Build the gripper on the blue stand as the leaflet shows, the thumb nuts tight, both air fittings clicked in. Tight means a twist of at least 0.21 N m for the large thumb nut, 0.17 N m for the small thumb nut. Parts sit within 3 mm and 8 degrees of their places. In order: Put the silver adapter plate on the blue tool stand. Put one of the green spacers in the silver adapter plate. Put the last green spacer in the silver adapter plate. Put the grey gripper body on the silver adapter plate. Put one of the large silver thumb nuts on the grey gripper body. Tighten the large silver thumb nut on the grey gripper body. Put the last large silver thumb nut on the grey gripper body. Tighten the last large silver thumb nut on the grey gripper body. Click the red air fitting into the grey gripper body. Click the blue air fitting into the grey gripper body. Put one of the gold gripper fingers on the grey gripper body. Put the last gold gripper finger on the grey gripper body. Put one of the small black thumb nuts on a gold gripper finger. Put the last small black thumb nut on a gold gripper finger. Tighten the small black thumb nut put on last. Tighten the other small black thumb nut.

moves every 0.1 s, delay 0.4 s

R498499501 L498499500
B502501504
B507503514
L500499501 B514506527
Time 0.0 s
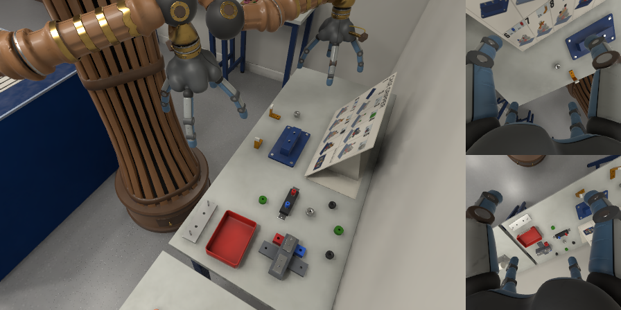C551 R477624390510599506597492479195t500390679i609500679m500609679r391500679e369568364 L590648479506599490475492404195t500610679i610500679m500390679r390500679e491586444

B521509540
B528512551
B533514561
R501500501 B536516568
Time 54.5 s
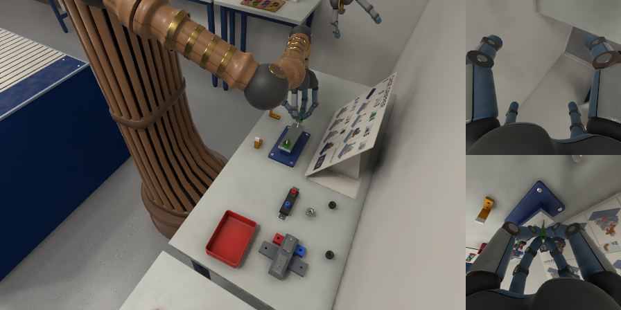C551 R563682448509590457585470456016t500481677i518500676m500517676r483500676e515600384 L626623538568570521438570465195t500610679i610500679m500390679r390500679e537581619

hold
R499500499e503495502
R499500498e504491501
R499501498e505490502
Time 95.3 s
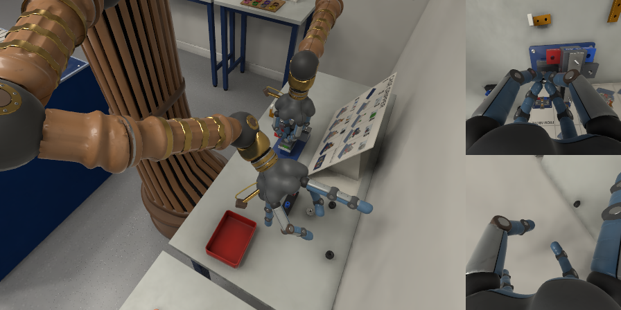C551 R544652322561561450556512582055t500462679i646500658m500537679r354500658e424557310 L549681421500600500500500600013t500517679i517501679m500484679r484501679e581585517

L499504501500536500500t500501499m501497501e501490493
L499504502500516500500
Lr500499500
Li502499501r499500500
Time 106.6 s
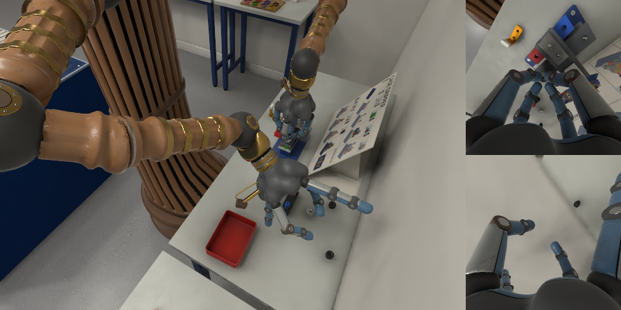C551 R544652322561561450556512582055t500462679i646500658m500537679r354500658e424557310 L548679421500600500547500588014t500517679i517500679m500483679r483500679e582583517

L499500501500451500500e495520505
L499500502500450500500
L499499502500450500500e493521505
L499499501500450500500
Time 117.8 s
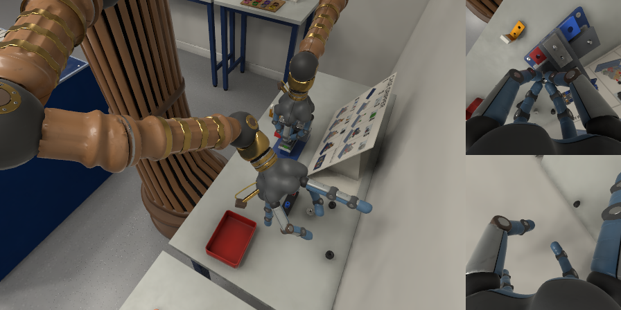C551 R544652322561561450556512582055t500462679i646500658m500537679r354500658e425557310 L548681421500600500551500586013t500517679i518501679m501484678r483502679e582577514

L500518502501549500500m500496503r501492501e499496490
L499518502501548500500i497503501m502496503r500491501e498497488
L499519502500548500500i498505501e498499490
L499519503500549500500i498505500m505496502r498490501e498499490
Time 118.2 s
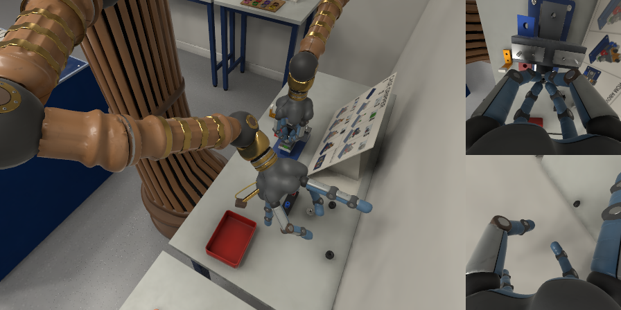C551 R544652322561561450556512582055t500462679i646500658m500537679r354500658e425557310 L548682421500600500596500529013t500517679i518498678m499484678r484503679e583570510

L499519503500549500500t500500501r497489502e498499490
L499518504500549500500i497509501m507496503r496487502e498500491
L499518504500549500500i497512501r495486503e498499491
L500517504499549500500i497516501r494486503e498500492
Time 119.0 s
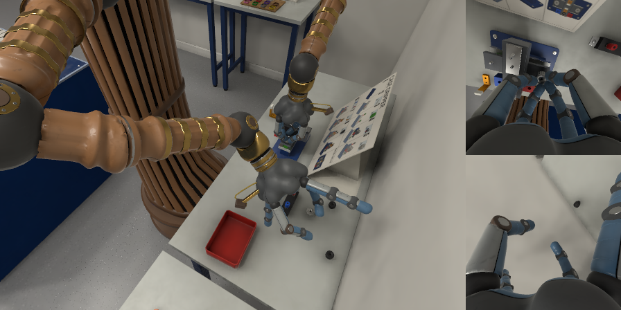C551 R544652322561561450556512582055t500462679i646500658m500537679r354500658e425557310 L548682421500600500533501406013t500518680i516485678m491485678r487503677e583557502

Lt500491496i509528506m514496501r504507498
L501512500t500490495i511530506r505509497
Lt500489495i512532507m515495501
L501511500t500491494i517534507m516491500r500504498
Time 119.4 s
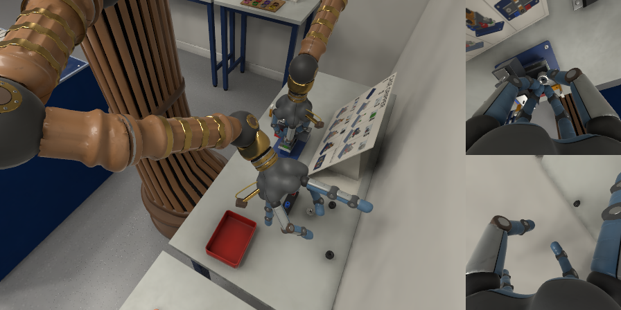C551 R544652322561561450556512582055t500462679i646500658m500537679r354500658e425557310 L548683422500600502477502403019t500523682i509484674m493484680r477490682e581552498

L500507501t500494494i523536507m517487500r496502499
L500503501t500494493i526538507m517485500r495502499
L501501501i526540506m518483502r496500500
L503500499t500494495i525541505m514482504r499500500
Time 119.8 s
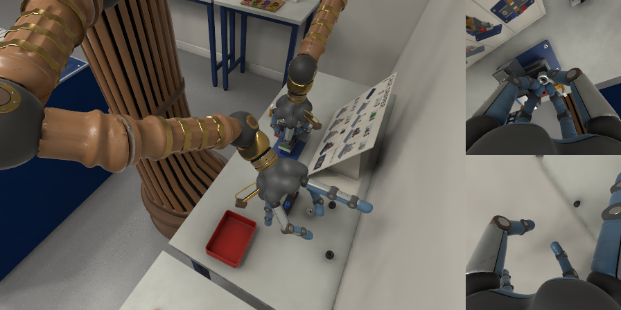C551 R544652322561561450556512582055t500462679i646500658m500537679r354500658e425557310 L548683422501600503477503403019t500523681i509485674m493484679r481499679e581552497

L501500501t500500499i510519500m508483504
L502497503t500498499i481484494m496503499r511500494
L502494504t500490495i460476483m492521489r525500485
L501493503499495500500t500479487i450479469m492537476r537500473e502506507
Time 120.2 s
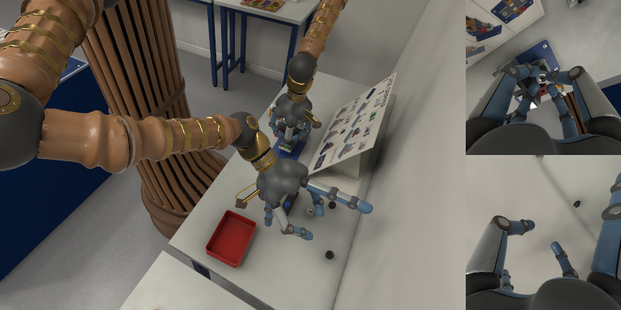C551 R544652322561561450556512582055t500462679i646500658m500537679r354500658e424557310 L547682421500600502476502403019t500518675i534522680m507479675r477500678e581551498

Re501501500 L500495501499477500500t500480486i463491472m496534475r531500476e504520513
L499499501499460500500t500512508i511497507m497486509r485501509e503521512
L499501501499454500500t500507504i502497502m497494505r495500504
L499500500500455500500t500513507i512496507m497486509r485500508
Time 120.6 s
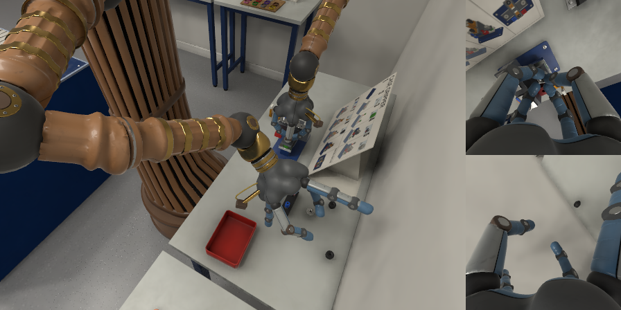C551 R545652322561561450556512582055t500462679i646500658m500537679r354500658e425557310 L549680422500600501478501402001t500511671i512503672m503490670r492499670e582551501

L500500501500469500500t500507503i509498504
L499500501500488500500
L499500502500498500500t500501501i502500501m499498501r497501502e499500496
hold
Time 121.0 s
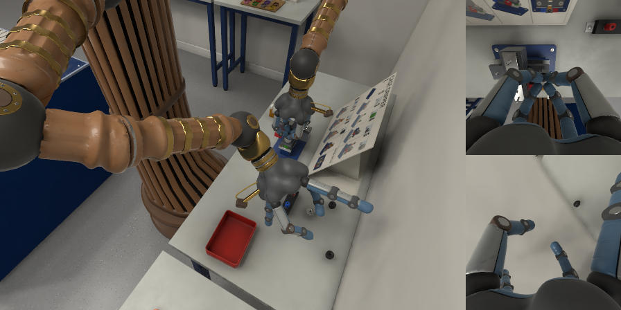C551 R544652322561561450556512582055t500462679i646500658m500537679r354500658e424557310 L548680421500600500541500409016t500519676i516500675m501483675r485499675e583558506

hold
L499500501500481500500t500498500i498501500m500502500r502500500
L499500501500461500500t500495500i495501500m500505500r506500500e500511503
L499500502500453500500t500495500
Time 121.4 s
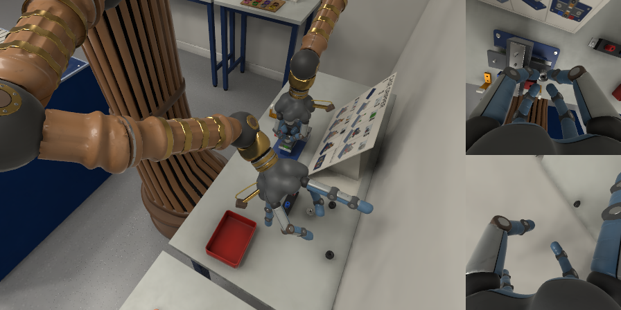C551 R544652322561561450556512582055t500462679i646500658m500537679r354500658e424557310 L548680421500600500551500414027t500523679i523499679m500477679r477500679e583558506

L500499502500452500500r503500499e500512505
L500500501500466500500t500491495i486500493m500514493r515500492
L500500501500486500500t500499499i499500499m500501499r502500499
L499505501500497500500t500493496i489500494m500511494r512500494
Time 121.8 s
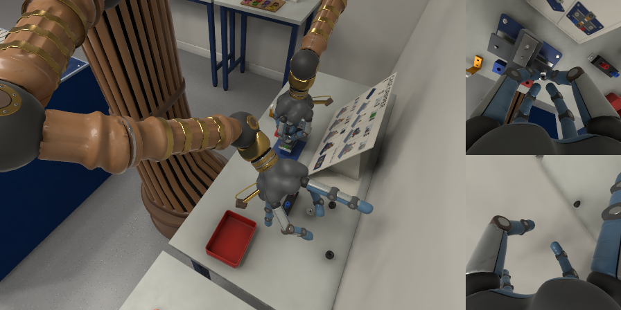C551 R544652322561561450556512582055t500462679i646500658m500537679r354500658e424557310 L548680421500600500584500446019t500519679i520500679m500480679r481500680e583562507

L499511502t500489493i483500489m500517489r517500489
L499514502t500484491i477500485m500523485r523500485
L498514502500501500500t500489494i483500489m500517488r517500488
L498515502500514500500t500488493i481500487m500520486r520500486e498506493
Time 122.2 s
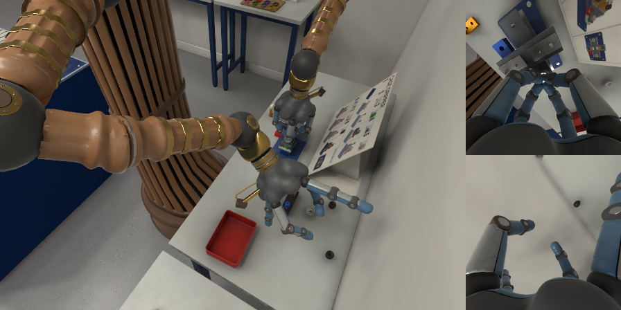C551 R544652322561561450556512582055t500462679i646500658m500537679r354500658e424557310 L549681421500600500597501475008t500515676i513500676m500487676r488500676e583565508

L498516503500533501500t500488493e498500490
L497516502500544501500t500487492i479500485m500522485r522500485e498499490
L497516502501547501500t500486491i477500483m501524483r524500483e498500490
L498515503501548501500t500485491i476500483m501525483r525500482e498498490
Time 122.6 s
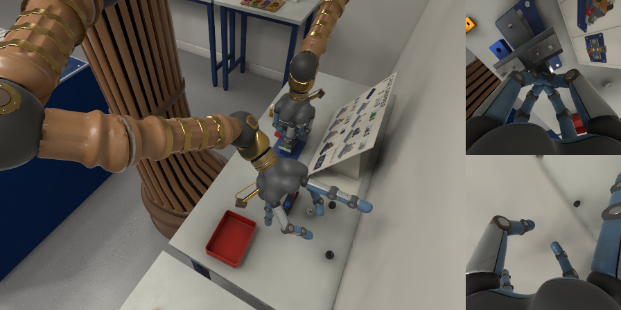C551 R544652322561561450556512582055t500462679i646500658m500537679r354500658e425557310 L549682421501600500595499467002t500511674i509500674m500490674r491500674e583565508

L498515503501547501500t500484490i475500481m501526481r526500481e498500491
L498515504500534500500m501527481r527500480e498504493
L498515504500515501500e498507494
L498515504501504501500e499509497
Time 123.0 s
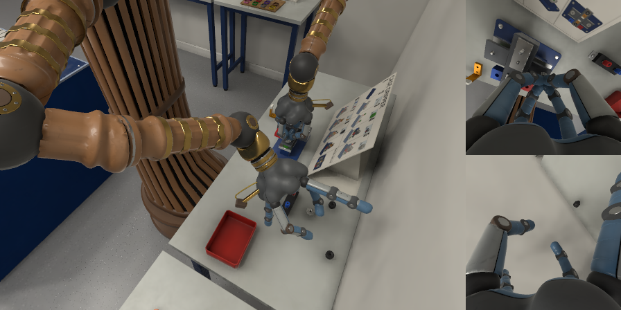C551 R544653322561561450556512582055t500462679i646500658m500537679r354500658e425557310 L549682421500600500554500416000t500510673i509500673m499490674r491500674e583560504

hold
hold
L498511504m501526481r526500481
L498505504
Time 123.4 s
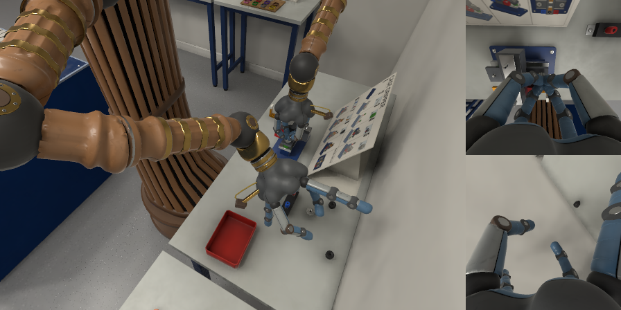C551 R544652322561561450556512582055t500462679i646500658m500537679r354500658e425557310 L549682421500600499527499404000t500510673i509500673m499490674r491500674e583558503

L498499504
L498493503i475500482m500526481r526500481
L498492503500486500500t500484490i476500483m500525482r525500482
L498494502500467500500t500485491i477500484m500524484r524500483e500503501
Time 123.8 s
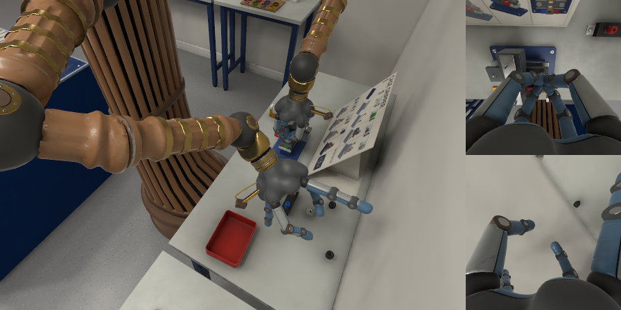C551 R544653322561561450556512582055t500462679i646500658m500537679r354500658e425557310 L549682421500600500527500404000t500510673i509500673m500490674r491500674e583558503

L499498502500456500500t500486491i479500485m500522485r522500484e500508502
L500499501500453500500t500488492i481500486m500521486r521500486
L500500501500453500500t500507504i508500504m500493504r492500504e500512503
L499501501500453500500t500503502i501500501m500499501r499500501
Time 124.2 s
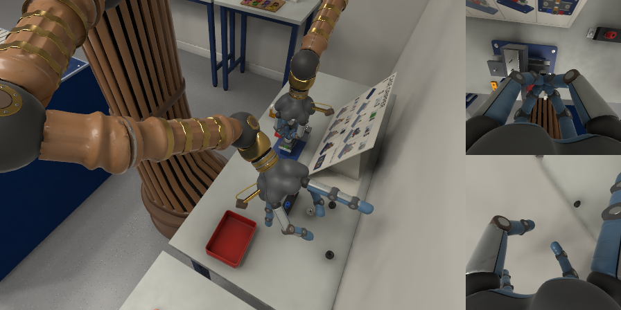C551 R544652322561561450556512582055t500462679i646500658m500537679r354500658e424557310 L548680421500600500548500413001t500511675i509500674m500490674r491500674e583557505

L499500501500453500500t500504502i503500502m501497502r497499502e500512504
L499500502500453500500t500502502i504500503m500497502r495500502
L500500502500453500500e500511505
L500500501500452500500r496500502
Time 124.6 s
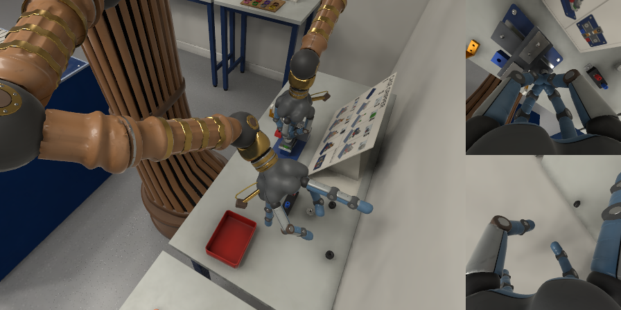C551 R545652322561561450556512582055t500462679i646500658m500537679r354500658e424557310 L548680421500600500594500466008t500514677i513500676m500487677r488500676e583562507

L499499500500465500500
L499500501500485500500
hold
hold
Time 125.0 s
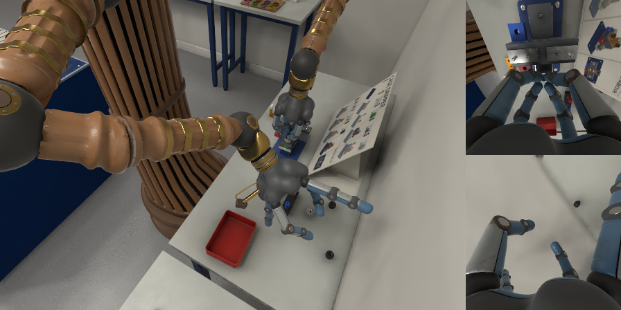C551 R544652322561561450556512582055t500462679i646500658m500537679r354500658e424557310 L548680421500600500593500536013t500517679i516500679m500484678r483500678e583567510

L499500502500491500500
L500500502499481500500
L500500501499468499500e499511504
L500499501500457500500
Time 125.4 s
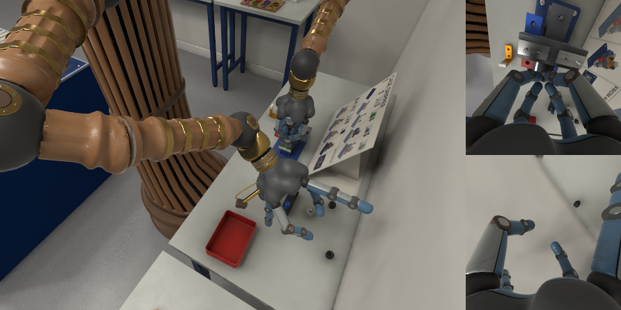C551 R544652322561561450556512582055t500462679i646500658m500537679r354500658e424557310 L548680421500600500588500548013t500517679i516500679m500484678r483500679e583568511

L499500501500452500500e498516504
L499500502500451500500
L499499501500451500500e497517505
L500500502500451500500
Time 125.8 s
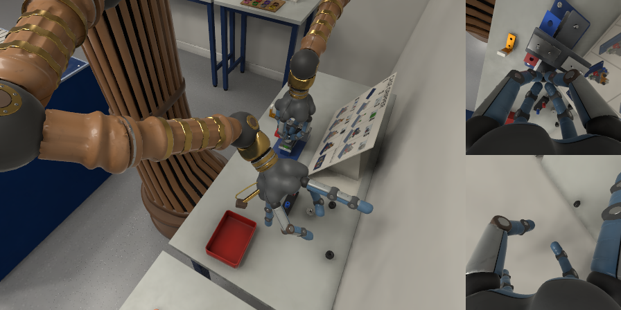C551 R544652322561561450556512582055t500462679i646500658m500537679r354500658e424557310 L549680421500600500557500582013t500517679i516500679m500484678r483500679e583573513

L500504501499465500500e497514503
L499509501e498509499
L499508501500512500500e499501494
L498507502500535500500e501491492
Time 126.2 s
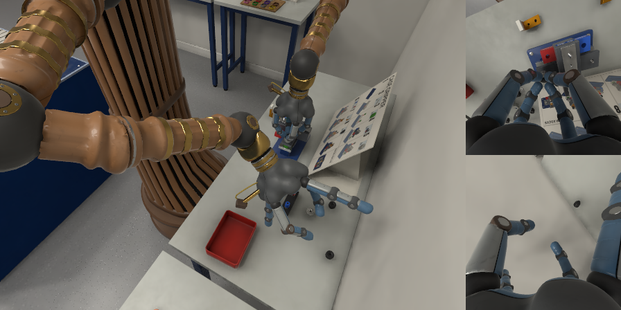C551 R544652322561561450556512582055t500462679i646500658m500537679r354500658e424557310 L549680421500600500486500599013t500517679i516500679m500484678r483500679e582580516

L498509502500548500500t500501500e502487492
L499510501500551500500m502499500e501489490
L499511501500551500500i501502500m503499501e501489491
L499512501500551500500r500494501e500491490
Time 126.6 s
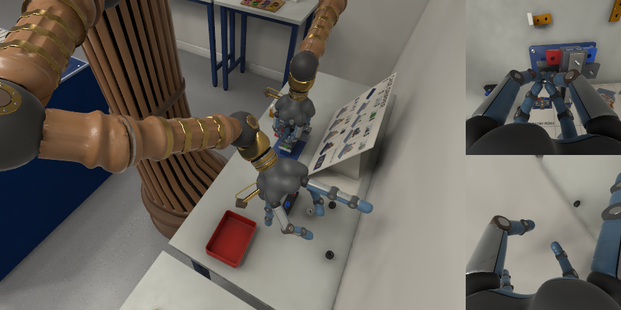C551 R544652322561561450556512582055t500462679i646500658m500537679r354500658e424557310 L549681421500600500497500600012t500516679i516499679m499484678r483503678e582579515

L499513501500551500500t500504502i501504500m505498502r500493501e500491490
L499514501501551501500t500504503i501505501m506497502r500492501
L499514501501544501500t500505503i501507501m507496502r499490501
L499514501500525501500m508496502r499489501
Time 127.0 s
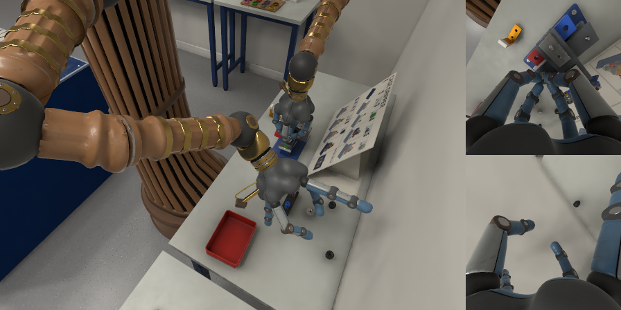C551 R544652322561561450556512582055t500462679i646500658m500537679r354500658e425557310 L549682421501600500565500576010t500515677i516497678m496485677r483507678e583572511

Lt500506504i502508502m509496503r499489502
Lm510496503r499488502
Li502510502m510495503r499487502
L499515502500504501500t500507504m510495502r498486501
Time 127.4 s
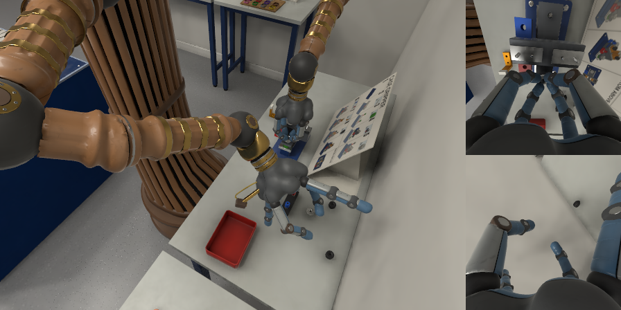C551 R544652322561561450556512582055t500462679i646500658m500537679r354500658e425557310 L549682421501600500596499529010t500515677i516496678m496485678r484507678e583567509

L499517502500510501500i502511501m508495502r498485501
L499518502500518501500t500508504i502512501m500499500e498506494
L499518501500528501500i502513501m495502499r498484501e498503492
L499519501500530501500t500509505m494503499r497483502e498503492
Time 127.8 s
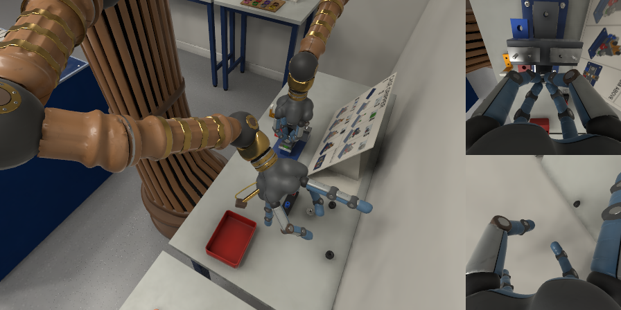C551 R544652322561561450556512582055t500462679i646500658m500537679r354500658e425557310 L549682421501600500596499527014t500515678i517496679m505481680r484506678e583567509

L499519501500518501500t500510505i503514502r497482502
L498519501500507501500t500511506i503515503m497503499r497481502
Lt500512506i503516502m497503498r497480502
Li503517502m497504498
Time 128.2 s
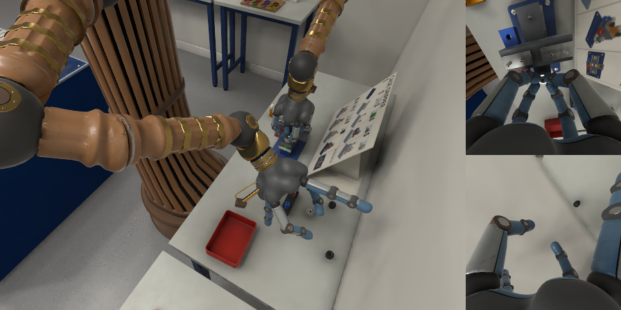C551 R544652322561561450556512582055t500462679i646500658m500537679r354500658e425557310 L549682421501600500600499495014t500514677i516495678m503481680r484505678e583564507

Rt500498500i499500500m500502500r501500500 L499519501t500512506i504518503r497479502
Rt500484504i493500506m500516504r507500506 Lt500513506i504519502r496479502
Rt500464506i481500514m500542506r519500514 Lt500513506r496479502
Rt500443502i471500517m500560501r529500518 Lt500513506i504519502
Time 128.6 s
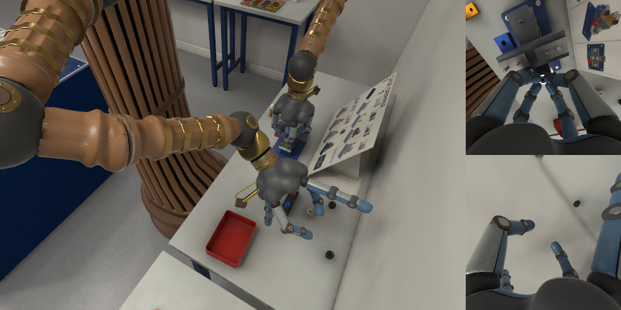C551 R544652322561561450556512582055t500462679i646500658m500537679r354500658e425557310 L549682421502600500600498490012t500514678i516496678m500482679r484503678e583563506

Rt500445496i471500515m500556495r529500515 Lt500514506i504520502r495480502
Rt500466494 Lm501500500r500500499
Rt500483495 Lm501499501r502511499
Lr503513499
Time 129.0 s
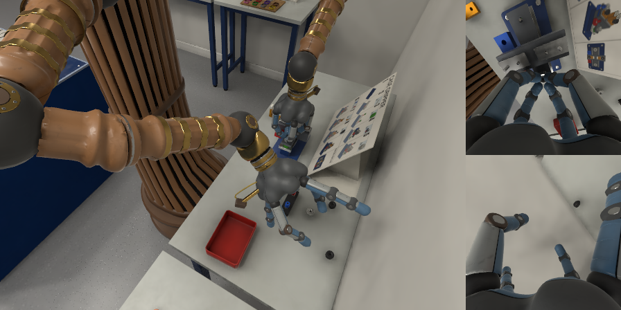C551 R544652322561561450556512582128t500426685i629500671m500574686r371500670e425557310 L548681421502600500600498490012t500516678i516498678m499484678r481487680e583563506

Rr501500501 Lr502511500
Rt500502500i498500501m500499500r502500501 Lt500513506i505515502m500499500r500508500
R502503503501501501500t500514500i493500500m500494500r508500500 L501516501t500515506i507514502m500497500r498505500
R505507508502503503500i488500500m500488500r512500500 L501510501t500516506i508513502
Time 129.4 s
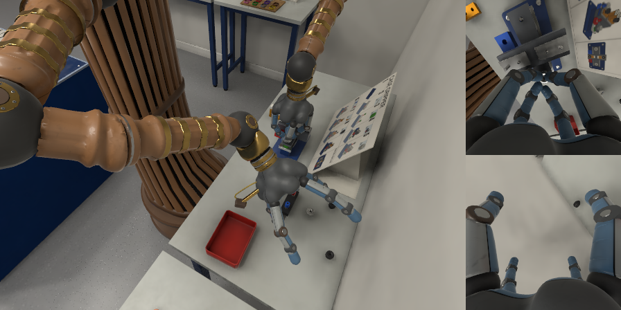C551 R544652322561561450556512582195t500390679i610500678m500609679r390500678e425557310 L548681421502600501599498490014t500517678i517502679m500483679r482492679e583563506

R507512512504505505500t500510500i489500500m500488500r511500500 L502504501m500498500
R508514515505507506500t500506500i489500500m500489500r511500500 L501497502i504501501
R507514516506508506500t500505500i488500500m500489500r511500500 L501488502t500515506i503498501
R506513516506508507500t500505500i488500500m500488500r511500500 L499477503t500494498i503496501
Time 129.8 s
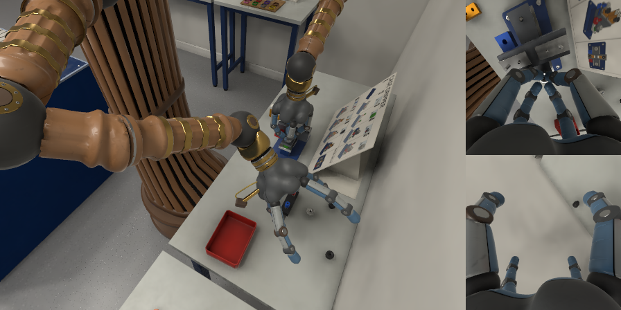C551 R545654323559563449557512581182t500401679i603500679m500602679r398500679e427558310 L548682421502600501599498490016t500517678i520512679m500481679r481499679e583563506

R505512515507508507500t500506500i489500500m500489500r511500500 L505473511t500488496i499491500e504481515
R506512515507508506500t500507500i488500500m500488500r512500500e529507507 L516474523t500489495i497489499e506478526
R506512514507508506500t500508500i488500500m500488500r512500500 L527479534t500494497
R507512513507508506500t500508500i488500500m500488500r512500500 L535485541i498495499
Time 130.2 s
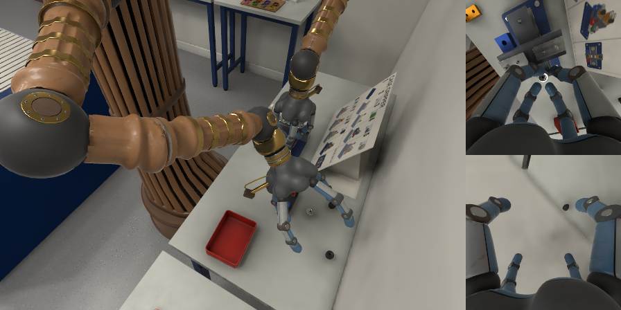C551 R548661328547572450565510575160t500408679i588500679m500588679r411500679e438562312 L549677421501600500599499489031t500531684i523512680m500481679r481500679e584560508

R506514512508508507500t500508500i488500500m500488500r512500500 L538491545e501486548
R507511511508508506500t500509500i488500500m500488500r512500500 L538492545e499485547
R505511511508508505500t500509500i488500500m500488500r512500500 L538492545499498500500e496487549
R505511511508508505500t500509500i488500500m500488500r512500500 L537492546497495499500e493490554
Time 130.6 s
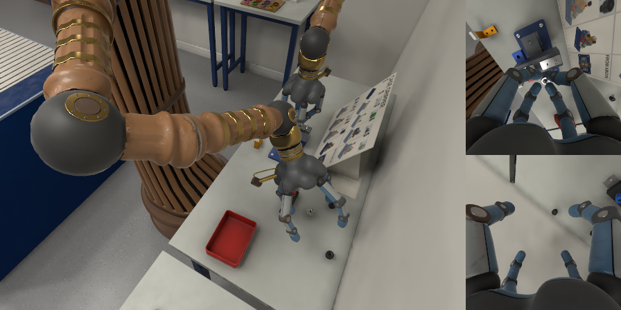C551 R551667334534581453573508568137t500417679i575500679m500574679r425500679e448565314 L560667434501600500599499488020t500520679i520501679m500481679r481500679e586552525

R504513511508508505500t500511500i488500500m500488500r512500500 L537493547493490497500e488496564
R506510511508508504500t500512500i488500500m500488500r512500500 L538491547488483495500e482498572
R506511511509508504500t500512500i488500500m500488500r513500500 L536493548485478492500e475504576
R506511511509508504500t500512500i488500500m500488500r513500500 L535493547483475490500e469510574
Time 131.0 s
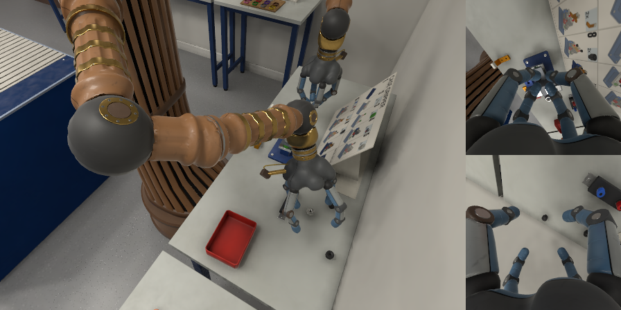C551 R553672338523588459579507561115t500427679i562500679m500561679r438500679e454568316 L575664451501600498600499491019t500520679i520500679m500481679r481500679e585546541

R505513511509508503500t500512500i487500500m500487500r513500500 L534493545483473488500e464521571
R505512510508508503500t500513500i487500500m500487500r513500500 L533492543484472485500
R505514510509508503500t500512500i487500500m500487500r513500500 L532494541486473483500
R506513510509508502500t500513500i493500500m500494500r506500500 L533494541488473482500
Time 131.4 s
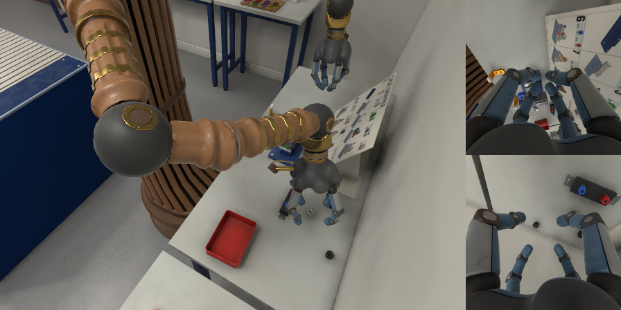C551 R556678344511595471587505550083t500443679i546500679m500545679r454500679e460575319 L594660473515597479597490524019t500520679i520500679m500481679r481500679e574545581

R505515511509508502500t500513500i494500500m500494500r506500500 L533494540490473481500
R506515512509507502500t500513500i496500500 L533493540492473481500
R506516512509507502500t500503498i492500497m500492497r508500497 L532493537494477482500
R506515511508507501500t500510495i481500491m500482491r519500491e506514509 L529494533496481485500
